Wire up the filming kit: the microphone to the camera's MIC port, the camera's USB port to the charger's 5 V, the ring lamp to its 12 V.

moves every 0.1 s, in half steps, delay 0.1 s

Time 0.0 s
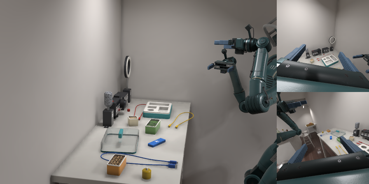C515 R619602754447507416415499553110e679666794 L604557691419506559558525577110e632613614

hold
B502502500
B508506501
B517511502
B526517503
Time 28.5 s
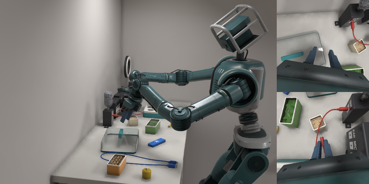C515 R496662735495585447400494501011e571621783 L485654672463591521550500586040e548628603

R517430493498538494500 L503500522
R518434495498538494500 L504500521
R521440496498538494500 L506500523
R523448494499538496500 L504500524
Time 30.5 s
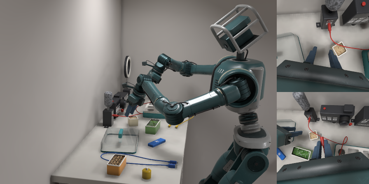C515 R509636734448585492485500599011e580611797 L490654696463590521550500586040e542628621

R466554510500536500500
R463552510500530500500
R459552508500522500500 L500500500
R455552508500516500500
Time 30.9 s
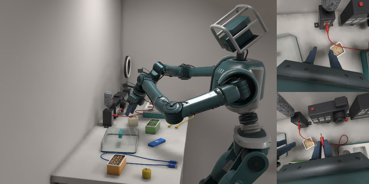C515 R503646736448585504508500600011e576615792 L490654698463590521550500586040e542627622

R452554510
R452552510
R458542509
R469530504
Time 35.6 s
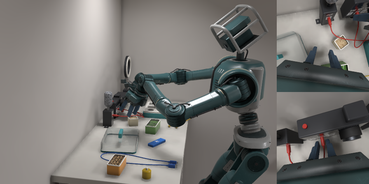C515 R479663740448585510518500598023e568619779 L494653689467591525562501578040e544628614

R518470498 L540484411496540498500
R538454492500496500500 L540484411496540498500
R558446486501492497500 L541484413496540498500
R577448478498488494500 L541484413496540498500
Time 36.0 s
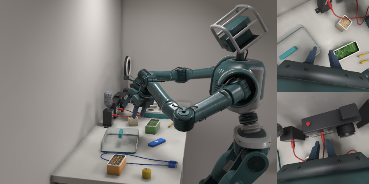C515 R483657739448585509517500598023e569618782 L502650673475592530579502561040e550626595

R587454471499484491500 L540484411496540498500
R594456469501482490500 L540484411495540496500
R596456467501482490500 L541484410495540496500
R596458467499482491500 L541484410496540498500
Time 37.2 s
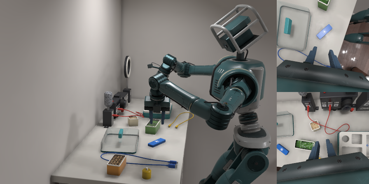C515 R522637727458591497492500600023e576611793 L524641625503595531600500490040e579612563

hold
B500501500
B500506500
B501514499
B501522498
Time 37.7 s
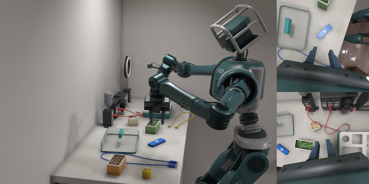C515 R522637726458591497492500600023e576611792 L524641624503595531600500490040e578612562

R499500496 B502528498
B502532498
B502534498
B502534498
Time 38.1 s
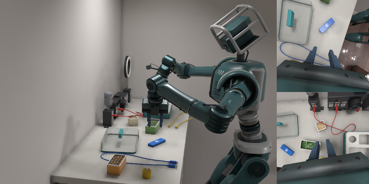C515 R520637716458591497493500600023e574611782 L521641614503595531599500490040e575612552

B502533498
B502530498
B502526499
B502520499
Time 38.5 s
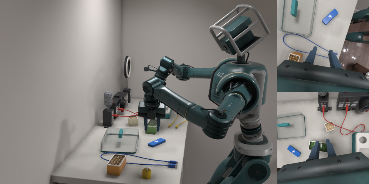C515 R516637703458591497493500600023e571611769 L517641601503595531599500489040e571612539

B501513499
hold
hold
hold
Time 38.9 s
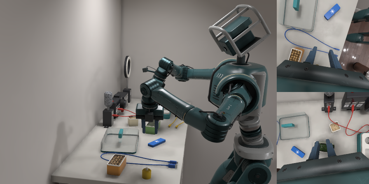C515 R515637697458591498493500600023e569611763 L515641595503595531599500489040e569612534

hold
hold
hold
hold
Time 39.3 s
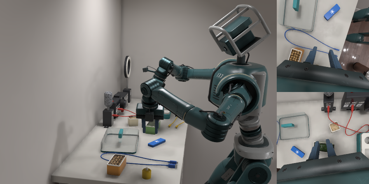C515 R515637698458591497493500600023e569611763 L515641596503595531599500489040e569612534

L503502498500508500487
L507504496498518501500
L513508494498528501500
L514510493499534503500
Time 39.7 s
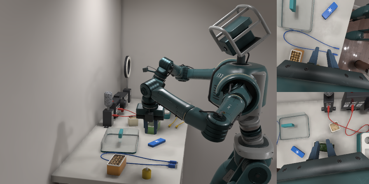C515 R515637698458591497493500600023e569611763 L516642595505595530599500483027e569612534

L516512492499538503500
L517510489499538503500
L518510491498540501500
L517510489497540502500
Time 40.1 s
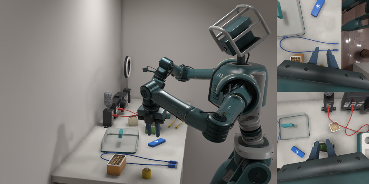C515 R515637698458591497493500600023e569611763 L520644593511596527589502455027e570612534

L516512492497538502500
L515512490499538503500
L517512489499538503500
L517510489498538501500
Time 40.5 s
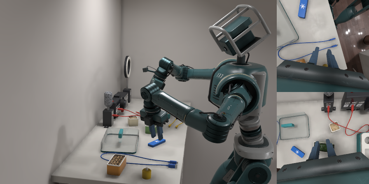C515 R515637698458591497493500600023e569611763 L523646591517596522573503432027e570613534

L515510490497540502500
L515510490498540504500
L515512490499538503500
L515510490498538501500
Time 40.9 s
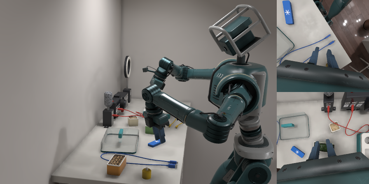C515 R515637698458591497493500600023e569611763 L526648589520597515554502416027e570613533

L514510488498538501500
L515510490499540503500
L515512490499540503500
L514512488497538502500
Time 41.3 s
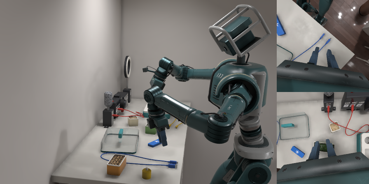C515 R515637698458591497493500600023e569611763 L530651587522597508524502403027e571613533

L514512488497538502500
L515512490498538501500
L515520490499534503500
L516532492499528503500
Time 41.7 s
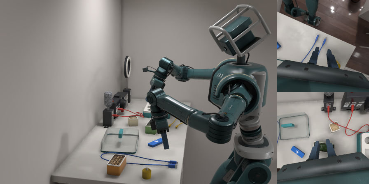C515 R515637698458591497493500600023e569611763 L532654585522598500497501400027e572613532

L517552493498518501500
L518566495
L517562496500502500500
L512548497
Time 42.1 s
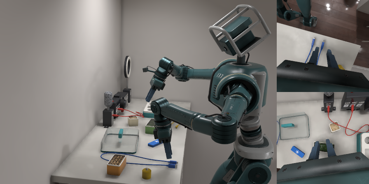C515 R515637698458591497493500600023e569611763 L536665583521598497486500401027e576613531

L506526498
hold
hold
L512510499500504500500
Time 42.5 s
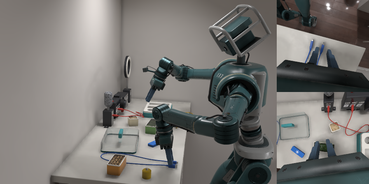C515 R515637698458591497493500600023e569611763 L537670583521598497485500401027e577613530

L522522497500508500500
L522528497500508500500
L514524500500506500500
L507522500
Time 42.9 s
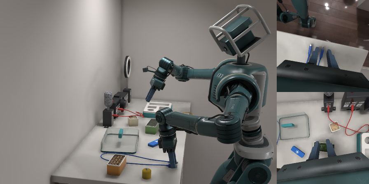C515 R515637698458591497493500600023e569611763 L541673583520598496481500402027e579612529

L503520501
hold
L500514500
hold
hold
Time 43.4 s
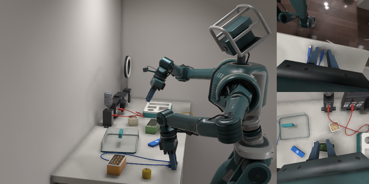C515 R515637698458591497493500600023e569611763 L541675583520598496480500402027e579612529

L500510500
L500506500502500499473
L500504500
L501504502
hold
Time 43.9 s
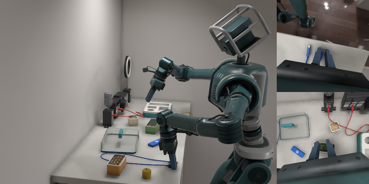C515 R515637697458591497493500600023e569611763 L541675582520598496480500402010e579612529

hold
hold
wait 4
L502500503
L501486504
